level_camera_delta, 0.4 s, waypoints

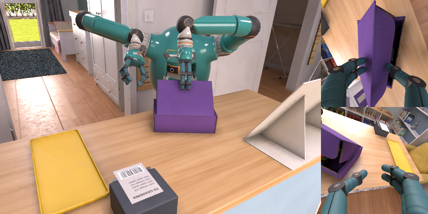R -95 317 909, 4 60 -80, -83 -42 -36, 31, tips 0 -25 145, 12 24 147, -12 23 146. L 102 321 882, 1 92 -39, -1 39 92, 43, tips 0 33 145, 12 -27 146, -12 -27 146. Base. Camera 1269, 1 42 91, 100 -3 0

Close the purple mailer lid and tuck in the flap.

R463485475503459553501t500500500i500500499m500500500 L500527513476500499485t500496500i500503500m500502500 B500500500
